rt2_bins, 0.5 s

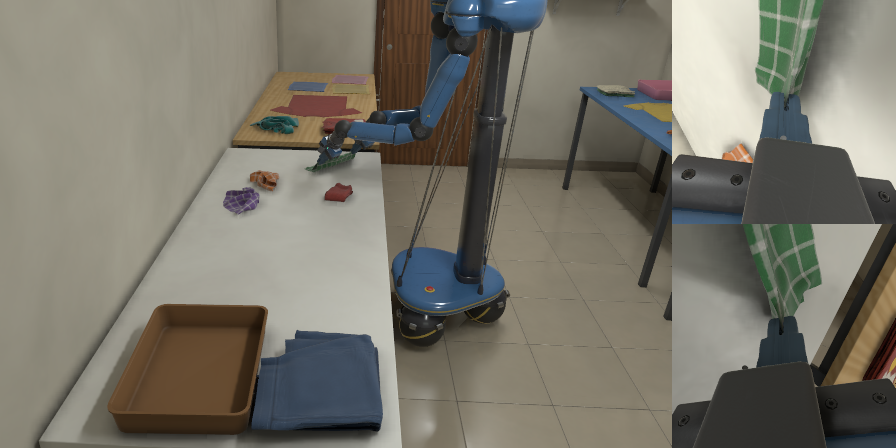R 454 -119 60, 42 -44 -80, 56 -57 61, 2. L 602 27 60, 42 -44 -80, -56 57 -61, 2. Base. Camera 515 2390 950, 1 -89 -45, -100 -2 2

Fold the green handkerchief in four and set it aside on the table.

0 112 143 111 111 110 129 251 113 144 111 112 112 130 244 128 128 128
